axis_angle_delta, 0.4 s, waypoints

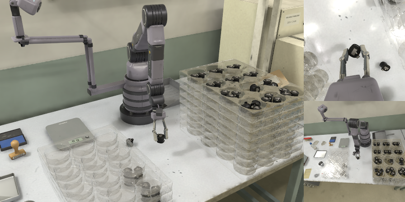R 344 -95 878, 31 -6 -95, -20 -98 0, 33. Camera 1274 -704 1621, -76 46 -46, 52 85 0

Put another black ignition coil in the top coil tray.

position: 3.5 4.9 13.9; rotation: 0.38 -0.07 -0.92 7.8; gripper: 2.8
